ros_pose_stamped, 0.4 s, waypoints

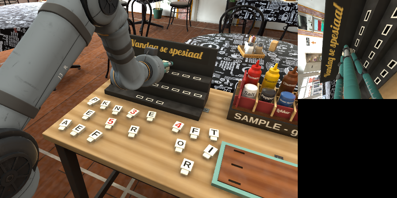R 850 12 139, 94 1 -33, -16 -85 -50, 35. Base. Camera 153 -252 511, 74 35 -58, 43 -90 1
pose: {position: {x: 0.8501, y: 0.0118, z: 0.1392}, orientation: {x: -0.787, y: 0.218, z: -0.554, w: 0.162}}
gripper: {position: 0.0353}
base: {forward: 0.0000, left: 0.0000, turn_left: 0.000}

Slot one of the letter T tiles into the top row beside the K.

pose: {position: {x: 0.8495, y: 0.0127, z: 0.1389}, orientation: {x: -0.811, y: 0.225, z: -0.519, w: 0.153}}
gripper: {position: 0.0261}
